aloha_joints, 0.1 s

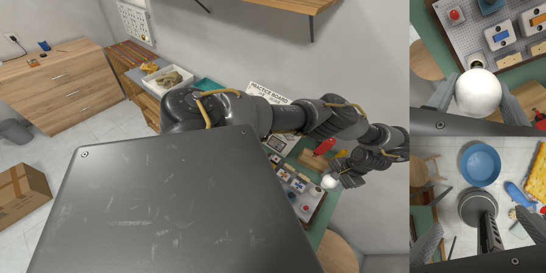R joints 167 61 -135 140 -83 40 -162, 310 -402 544, 0 0 -100, -64 -76 0, 110. L joints 76 12 -98 38 -73 0 116, 643 233 168, -1 0 -100, 4 100 0, 58. Torso joints 935. Base. Head 80 52. Camera 64 72 823, 11 60 -79, 98 -17 0
[1.326, 0.207, -1.718, 0.671, -1.269, 0.006, 2.017, 0.53, 2.906, 1.058, -2.361, 2.448, -1.453, 0.693, -2.830, 1.00, 0.935, 0.000, 0.000, 0.000, 1.395, 0.911]

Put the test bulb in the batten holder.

[1.303, 0.194, -1.721, 0.637, -1.238, 0.005, 2.007, 0.50, 2.907, 1.055, -2.358, 2.451, -1.449, 0.697, -2.823, 1.00, 0.935, 0.000, 0.000, 0.000, 1.395, 0.911]
